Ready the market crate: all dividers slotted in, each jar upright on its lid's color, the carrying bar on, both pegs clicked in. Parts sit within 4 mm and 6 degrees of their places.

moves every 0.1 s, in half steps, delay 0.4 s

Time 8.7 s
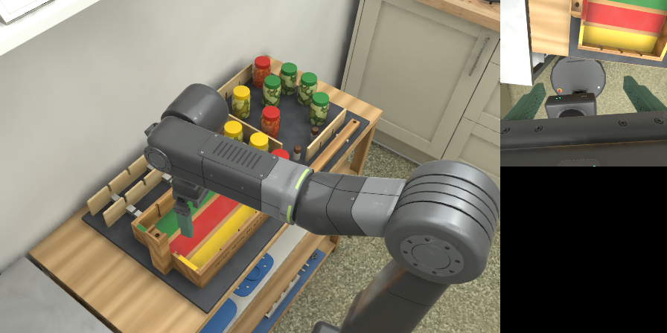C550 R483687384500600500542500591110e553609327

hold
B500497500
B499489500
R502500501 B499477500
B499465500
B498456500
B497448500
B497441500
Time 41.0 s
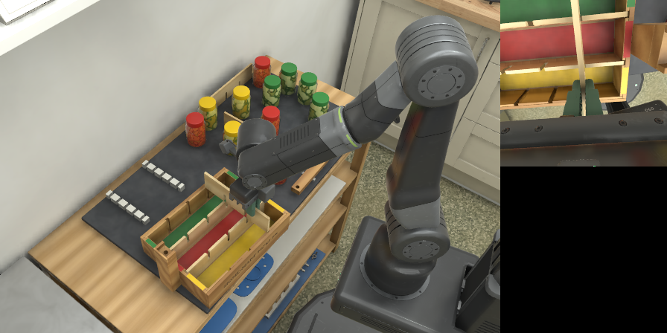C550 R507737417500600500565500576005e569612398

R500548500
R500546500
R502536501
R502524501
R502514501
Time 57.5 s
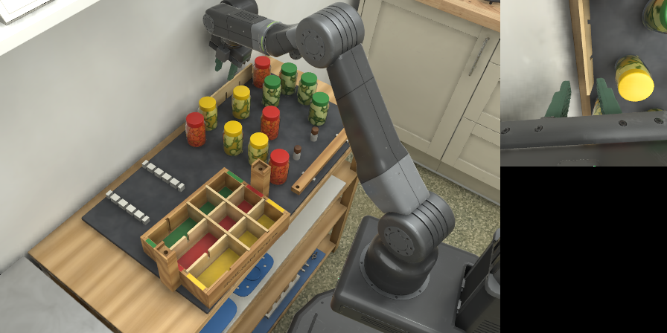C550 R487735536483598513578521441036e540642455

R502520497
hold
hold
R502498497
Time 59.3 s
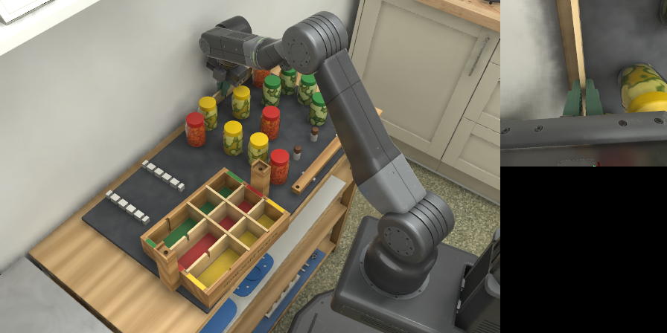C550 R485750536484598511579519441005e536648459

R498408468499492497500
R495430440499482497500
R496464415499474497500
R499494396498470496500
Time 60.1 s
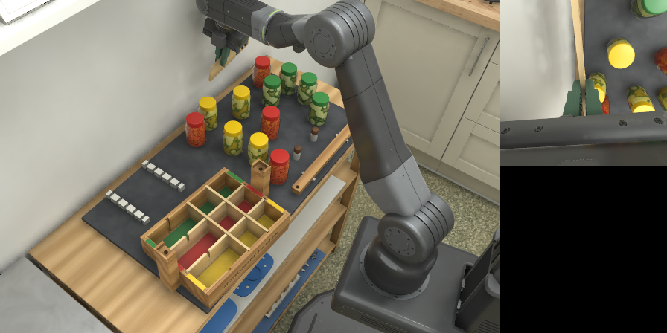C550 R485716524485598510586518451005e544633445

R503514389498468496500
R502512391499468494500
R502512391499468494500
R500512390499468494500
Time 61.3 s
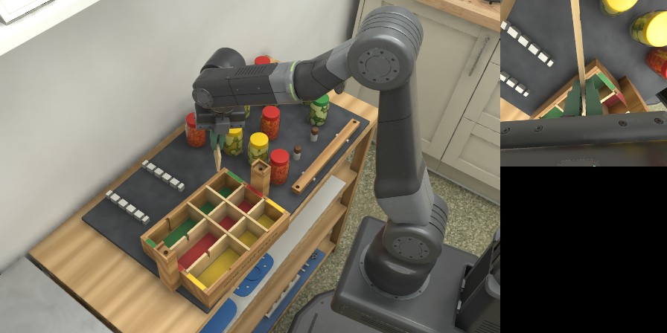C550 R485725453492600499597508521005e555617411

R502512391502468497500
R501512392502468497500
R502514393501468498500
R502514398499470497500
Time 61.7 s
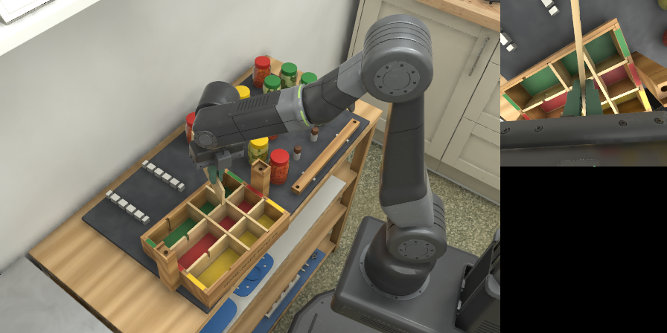C550 R486729427496600498588504547005e558615401

R501510411501474498500
R500506432501480498500
R501504463500488500500
R502500489498496499500
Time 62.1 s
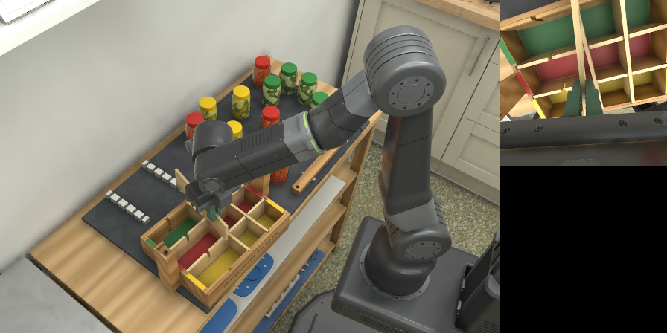C550 R486731407498600500576502565005e558615395

hold
hold
hold
hold
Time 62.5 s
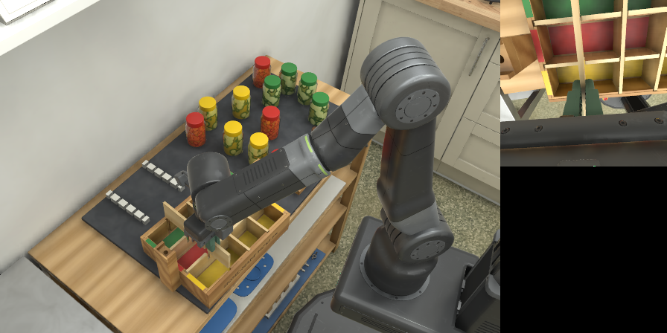C550 R486733392500600501566500576005e557615390

hold
hold
hold
R502500504
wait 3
R502504501
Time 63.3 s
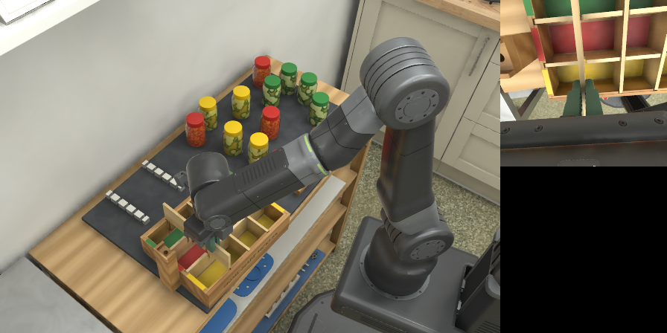C550 R486733392500600500566500576005e557615390

R502508501
R502508501
R502508501
R502508501
R502506501
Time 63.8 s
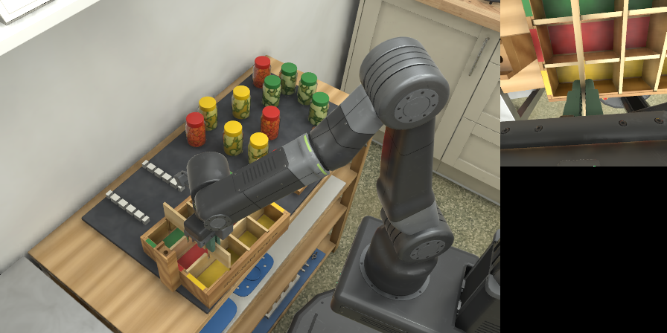C550 R486734392500600500566500576005e557615390

R502504501
hold
hold
hold
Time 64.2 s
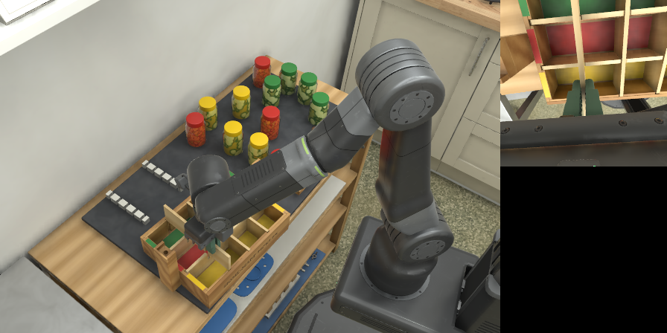C550 R486736392500600500566500576005e555616390

R502518501
R502536501
R502546501
R502544501
R502536501
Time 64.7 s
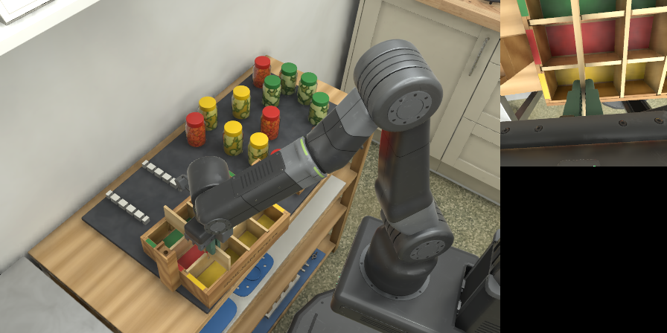C550 R486736392500600500566500576005e555616390

R502526501
R502514501
R502504501500500500513
R502500501
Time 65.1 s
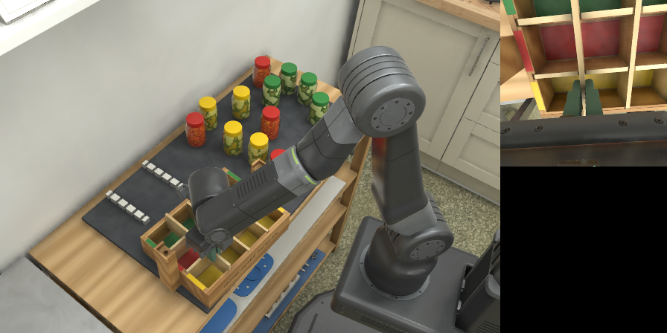C550 R486745392500600500566500576005e548619388

hold
hold
hold
hold
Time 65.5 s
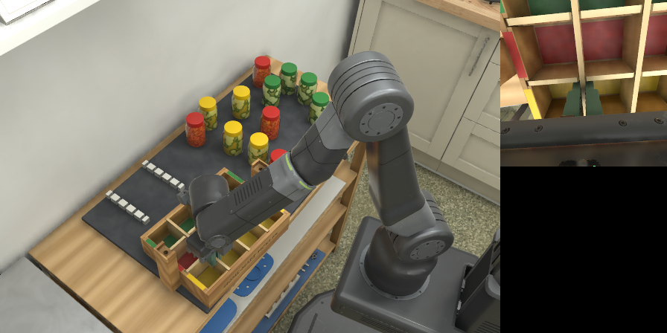C550 R486749393500600500566500575005e546620388

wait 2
R502464501
R503430502500500500540
R510408511500496500540
R516406524500492500540
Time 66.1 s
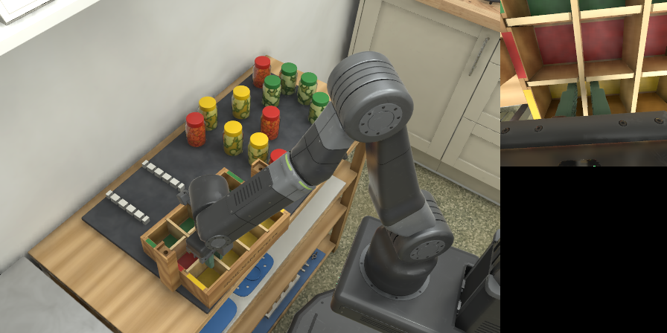C550 R486749393500600500566500576018e546620388

R525416546500486500540
R537432565500480500540
R544452577500476500527
R549468584500472500500
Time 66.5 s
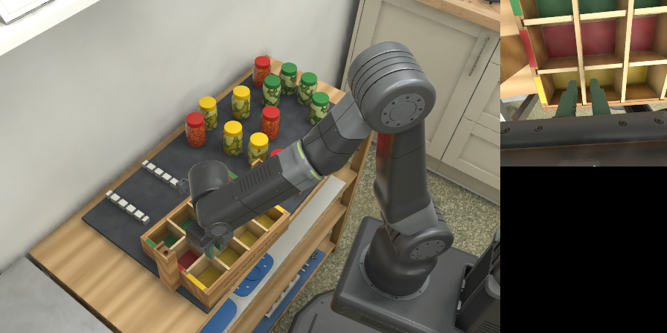C550 R487734394500600500564500577018e559615391

R550482590501470498500
R551488593503470499500
R552492591503472499500
R552494591500472500500
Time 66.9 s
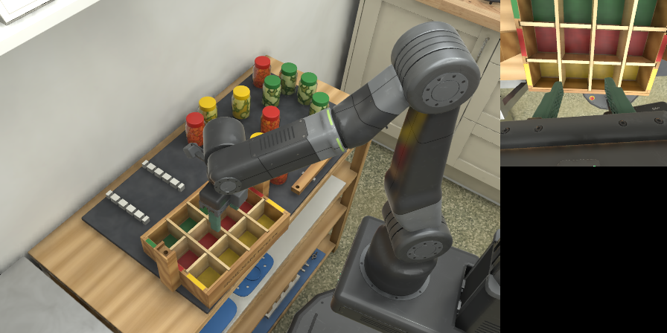C550 R495721408500600499551501586068e572611396

R552494591501470498500
R551494593503470499500
R552498591503470499500
R552506591501472498500
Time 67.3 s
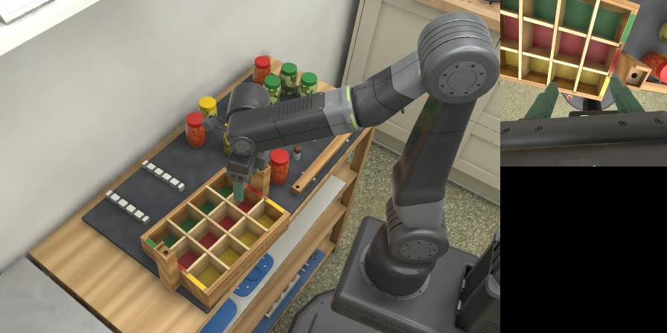C550 R504719425500600500534500594072e578610399

R549520589501472498500
R544536581503474499500
R532548555503482499500
R517550529503490499500
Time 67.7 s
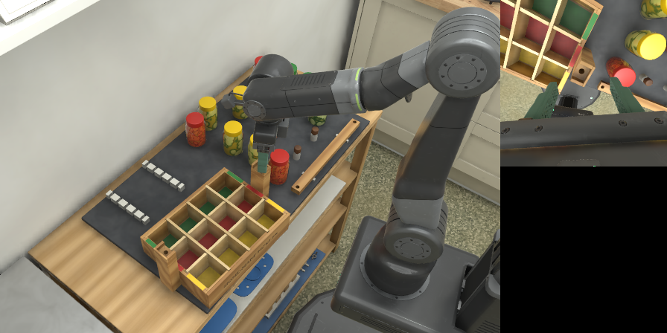C550 R515718445499600499512501599072e581610401

R505532510
R501512503
R501502498500500500500
hold
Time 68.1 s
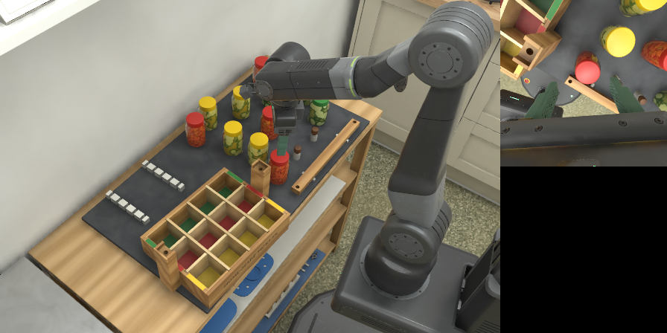C550 R524726462500600499494501600072e574611409

hold
hold
hold
hold
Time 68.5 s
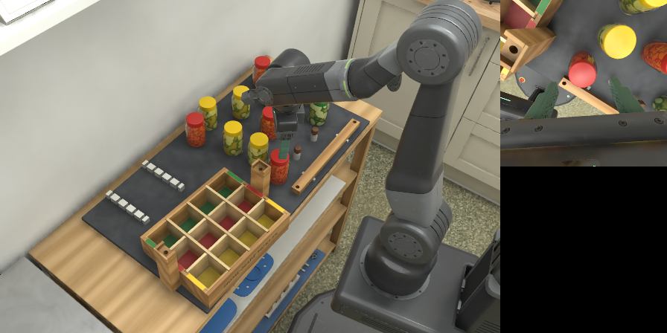C550 R525728462500600500493500600072e573612410

hold
R499500497
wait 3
R503528499500500500492
R503556499
R501560498
R501546498
R501524498
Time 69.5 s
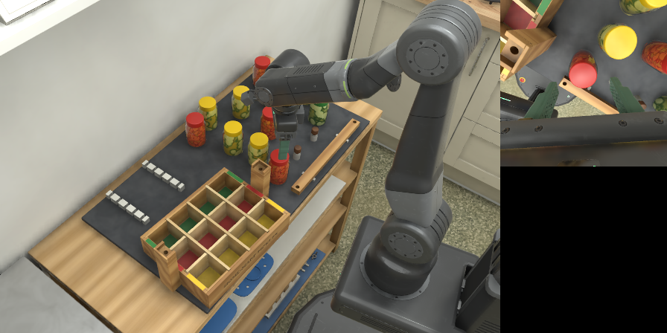C550 R524729462500600500493500600072e573612409

hold
R501500498
R501500498500500500460
R501500498500500500460
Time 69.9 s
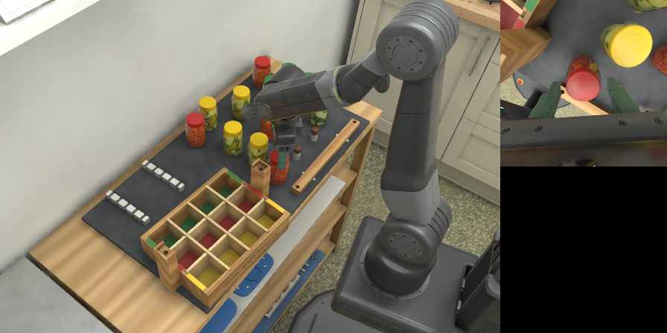C550 R525741462500600500493500600064e566614415

R501498498500500500460
hold
R500498500500500500460
R500498500500500500490
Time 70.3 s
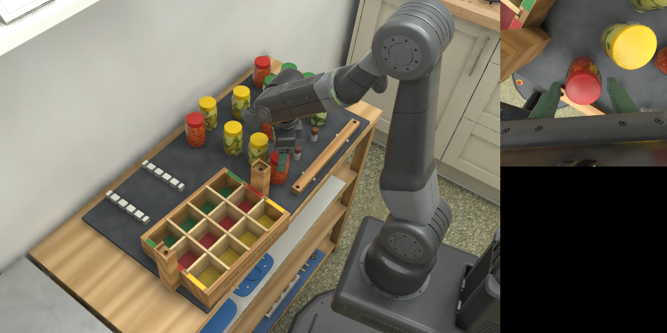C550 R525741462500600500493500600064e566614415

R500498500500500500490
R501498498502500501490
hold
hold
hold
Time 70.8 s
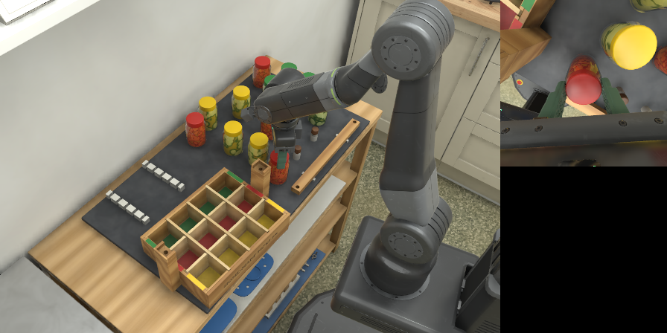C550 R525741462500600500493500600047e565614415

hold
hold
R500476500
R500448500
R503418499
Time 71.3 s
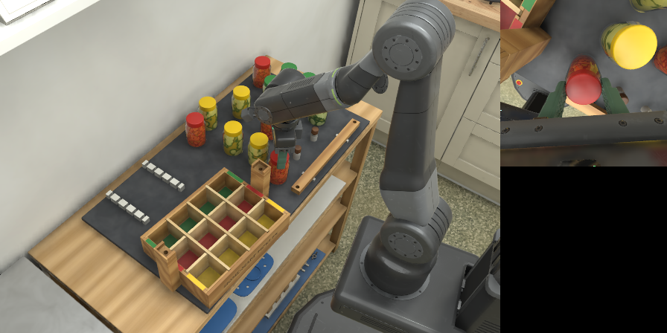C550 R525741462500600500493500600047e566614415

R501396498
R501386498
R498388496
R487394483
R473402467
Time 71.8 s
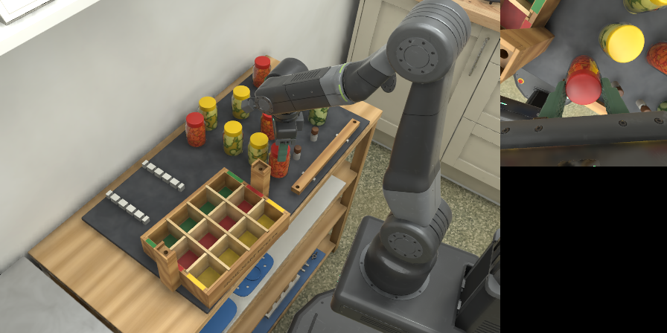C550 R525731462500600500493500600047e572612410

R456428445
R442456427
R432484416
R429502414
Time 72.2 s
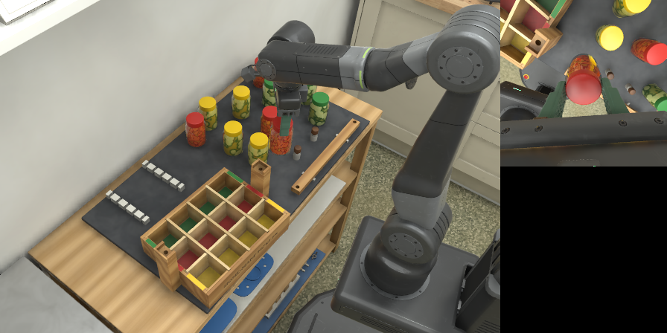C550 R524708461500600500493500600047e584610402

R429512414
R431516413
R431518413
R429518414
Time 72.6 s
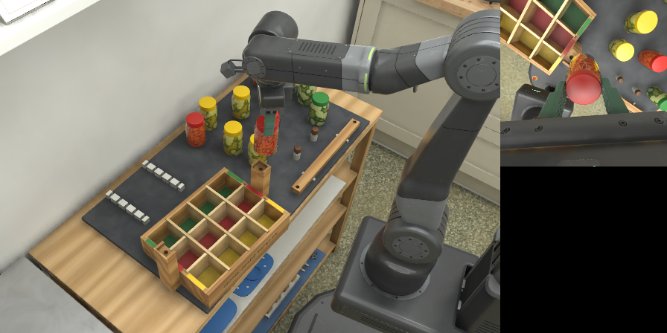C550 R512697446500600501493499600047e586609399

R429518414
R431520413
R433526414
R433534419
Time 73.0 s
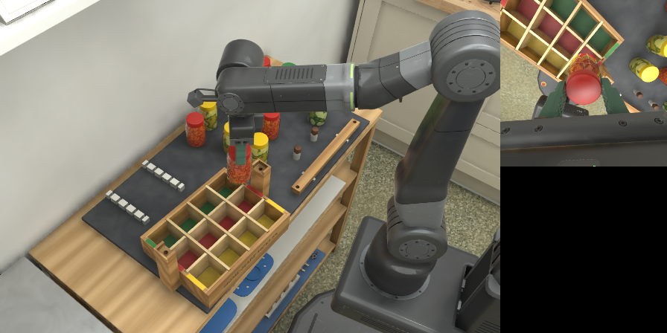C550 R497700428500600501493499600047e579610399

R439550424
R448564435
R465568457
R485560479
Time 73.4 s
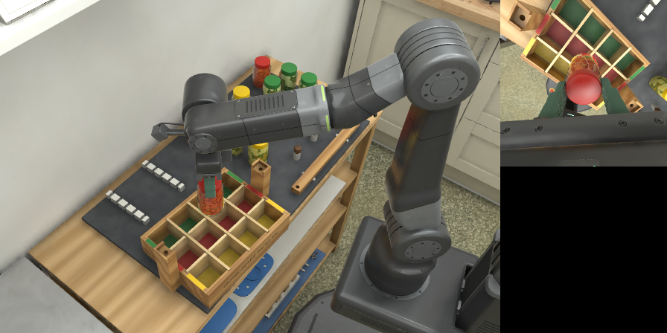C550 R482705409500600501493499600047e567612396

R497536493
hold
hold
hold
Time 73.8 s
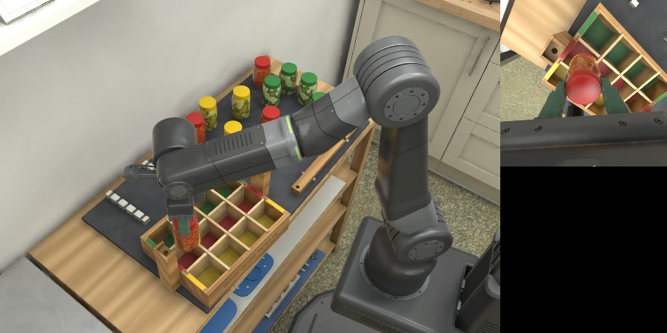C550 R471718395500600501493499600047e554616391

R502498501
hold
R503498502
hold
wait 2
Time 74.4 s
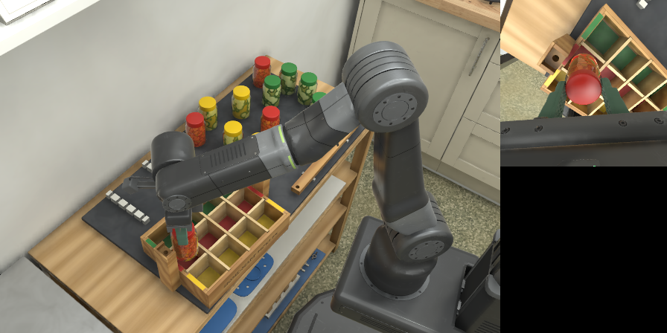C550 R470722395500600500493500600047e551618390

R502516501
R503536502
R504554500
R503558499
R503550499
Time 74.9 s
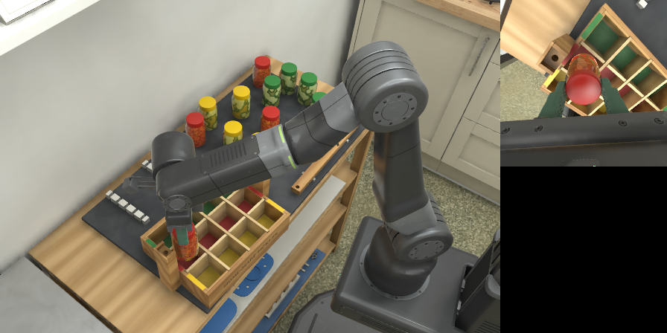C550 R471723395500600501493499600047e551618390

R502532501
R502516501
R502506501500500500512
hold
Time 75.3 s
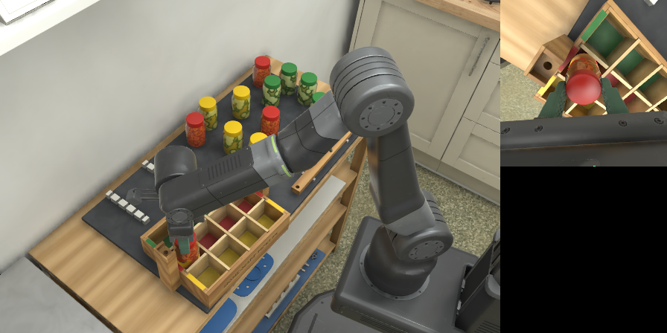C550 R471734395500600501493499600047e545620390

hold
hold
hold
hold
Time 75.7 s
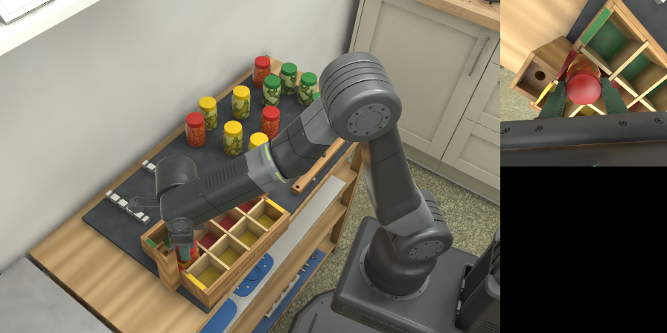C550 R471739395500600500493500600047e542622389

hold
hold
R504496500
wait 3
R502464501
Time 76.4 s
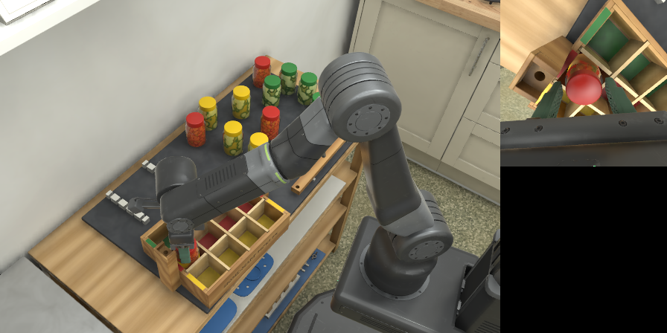C550 R471739395500600501493499600059e542622389

R502428501
R503406502
R504404505500500500513
R515418528
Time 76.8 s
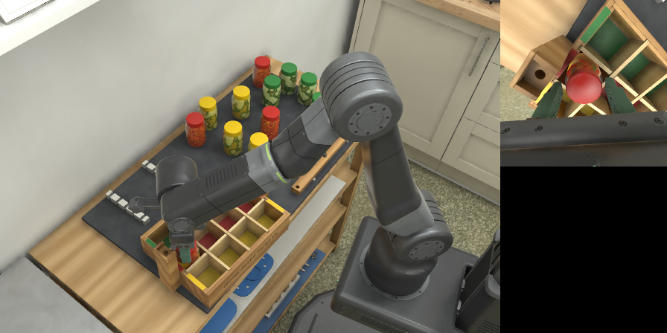C550 R471738395500600501493499600059e543621389

R531440557
R542472577
R547500588
R548514593
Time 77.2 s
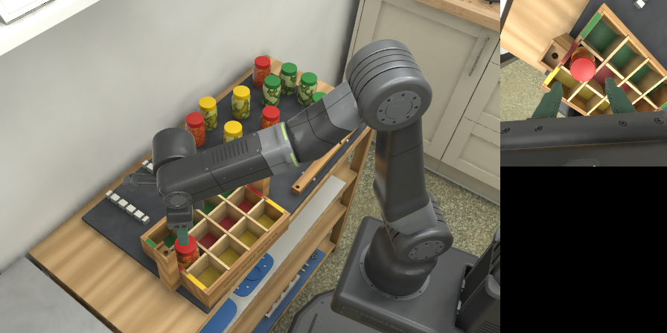C550 R471718396500600501493499600059e552617391

R548516593500500500500
R548516590
R548516590
R547516592
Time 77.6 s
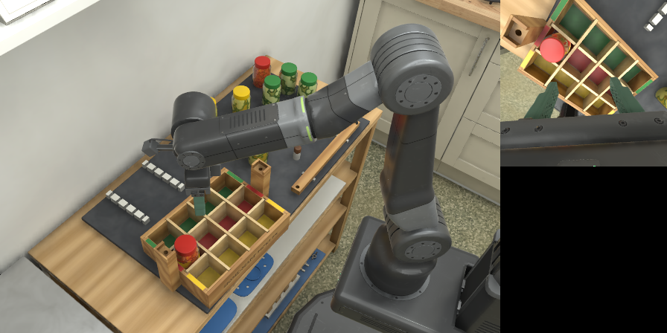C550 R481715415500600500493500600072e562614397

R547516592
R548516590
R548516590
R548516593
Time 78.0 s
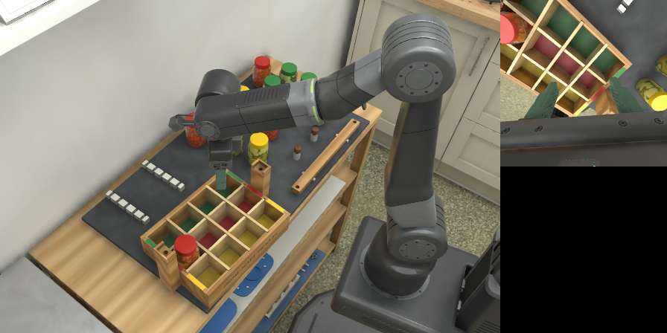C550 R490718432500600500493500600072e564613401

R547518592
R548520590
R545520587
R537522573
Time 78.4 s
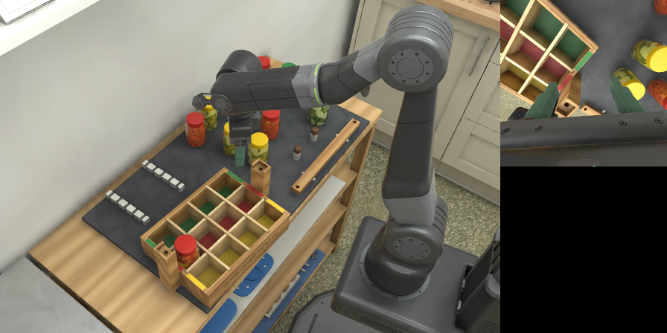C550 R500721452500600499493501600072e565613407

R527522552
R515514526
hold
R500498500
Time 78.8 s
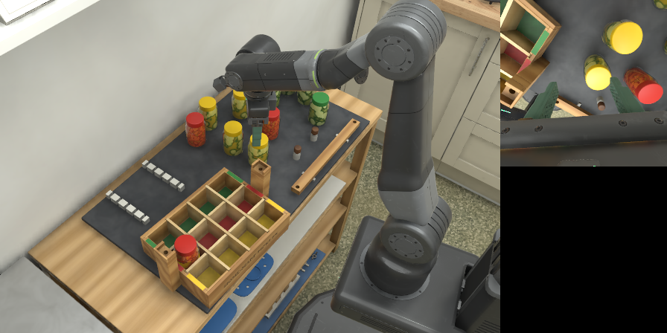C550 R510726473500600499493501600072e562615417

hold
hold
hold
hold
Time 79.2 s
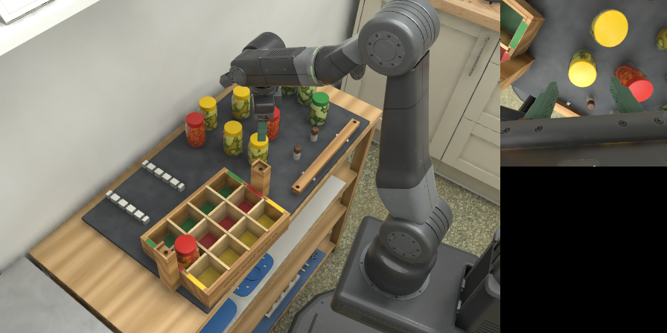C550 R512728477500600500493500600072e561616420

hold
R500500496
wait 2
R501498498
hold
R501504498500500500492
